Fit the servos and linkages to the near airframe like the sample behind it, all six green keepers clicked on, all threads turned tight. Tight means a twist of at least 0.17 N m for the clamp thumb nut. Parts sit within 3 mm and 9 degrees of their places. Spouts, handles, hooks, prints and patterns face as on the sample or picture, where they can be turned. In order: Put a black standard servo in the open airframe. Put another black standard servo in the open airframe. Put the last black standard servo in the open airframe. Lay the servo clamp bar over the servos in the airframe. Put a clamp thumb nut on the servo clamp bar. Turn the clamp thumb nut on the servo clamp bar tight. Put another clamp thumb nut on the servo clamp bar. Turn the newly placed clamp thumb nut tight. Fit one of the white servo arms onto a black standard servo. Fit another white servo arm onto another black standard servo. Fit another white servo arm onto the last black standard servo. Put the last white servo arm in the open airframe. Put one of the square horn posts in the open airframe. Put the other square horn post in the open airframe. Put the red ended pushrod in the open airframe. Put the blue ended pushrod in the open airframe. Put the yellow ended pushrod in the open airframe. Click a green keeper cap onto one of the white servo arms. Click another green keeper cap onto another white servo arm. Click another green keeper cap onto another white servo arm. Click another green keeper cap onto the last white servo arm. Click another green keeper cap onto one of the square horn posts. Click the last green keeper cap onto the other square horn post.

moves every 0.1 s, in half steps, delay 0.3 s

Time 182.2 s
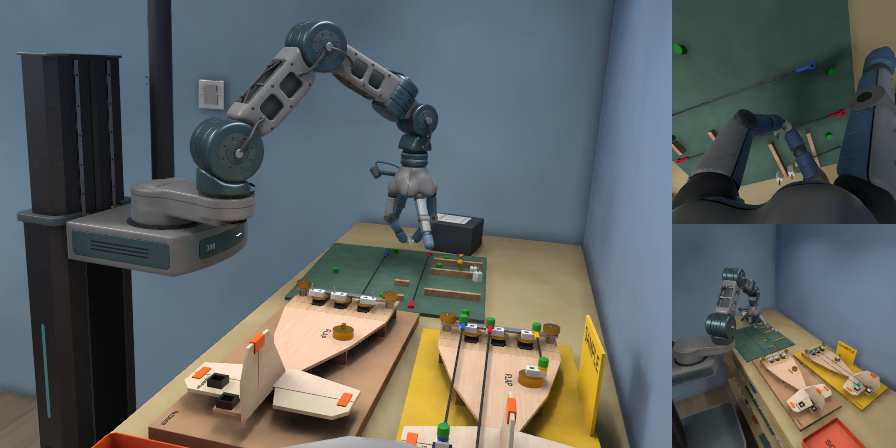C514 R544594613501600500597499524010t500485658i620500641m500515658r379500641e488493583

R470488395498476501500
R471486394500476500500
R468486393500474500500
R468488393498476501500
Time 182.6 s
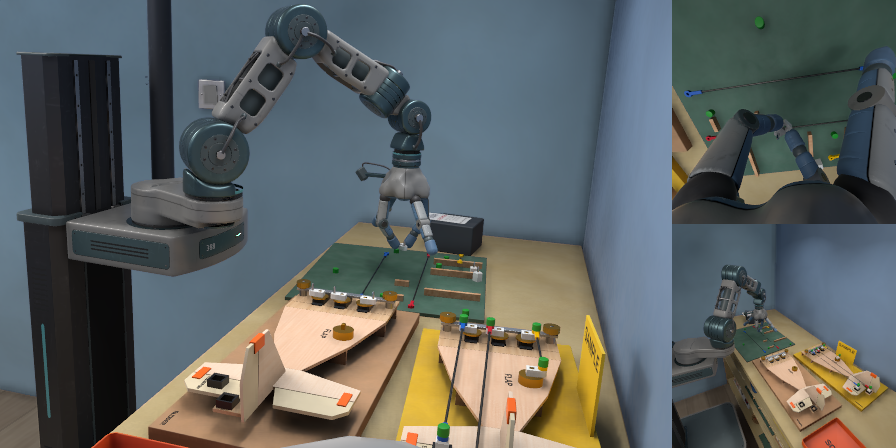C514 R537591590500600500591500542010t500485658i620500641m500515658r379500641e480488569

R470488395498476501500e460496448
R472486395498476501500
R471486394498476501500
R470488395500476500500
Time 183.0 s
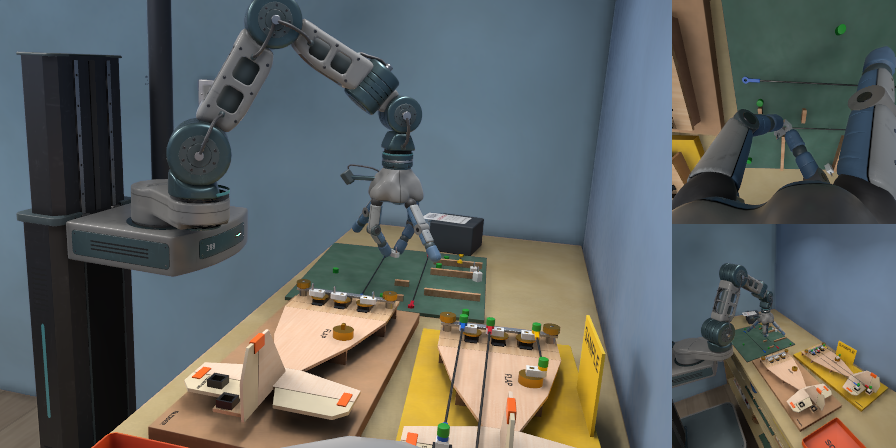C514 R530588567501600500581499558010t500485658i620500641m500515658r379500641e470484557

R470488395500476500500
R470486395498476501500
R471486396498476501500
R471486396500474500500
